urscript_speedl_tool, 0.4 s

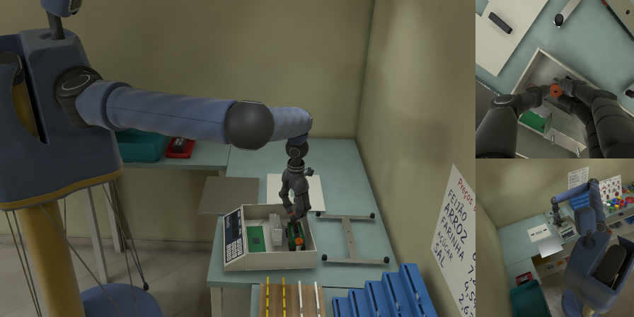R 190 961 1310, 0 100 1, 55 0 -83, 13, tips 0 -20 176, 15 16 176, -15 17 177. Base. Camera 1048, 0 49 87, 100 1 0

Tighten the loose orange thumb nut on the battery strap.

speedl(in_tool([0.003, 0.000, 0.000, 0.00, 0.00, 1.59]), a=5)
rq_move(255)
set_thumb([0.000, 0.000, 0.000])
set_index([0.000, 0.000, 0.000])
set_middle([0.000, 0.000, 0.000])
set_base([0.000, 0.000, 0.000])
